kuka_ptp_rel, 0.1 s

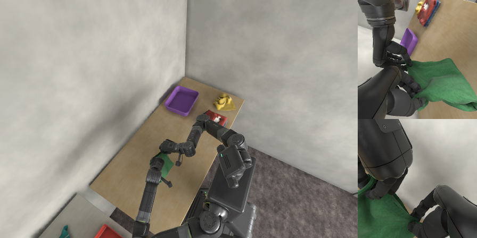R joints 61 32 -70 135 12 -102 71, 431 -72 272, 40 -1 -92, 91 8 40, 2, tips 17 31 124, 21 48 125, 8 48 126, -13 47 122, -28 49 109. L joints 75 43 -71 122 72 -60 -20, 417 43 271, 43 -1 -90, 1 100 -1, 1, tips 16 -42 124, 21 -59 126, 4 -57 126, -13 -53 122, -27 -54 110. Torso joints 347. Base. Camera 90 393 1383, 26 -54 -80, -90 -43 0

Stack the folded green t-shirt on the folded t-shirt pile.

R: PTP_REL {A1 -0.02, A2 0.08, A3 0.02, A4 0.12, A5 -0.01, A6 -0.02, A7 0.02}
R: GRIP(0.0)
L: PTP_REL {A1 0.03, A2 -0.06, A3 -0.01, A4 0.07, A5 -0.08, A6 -0.06, A7 0.14}
L: GRIP(0.0)
SET_base({forward -1.0, left -3.2, turn_left 0.00})
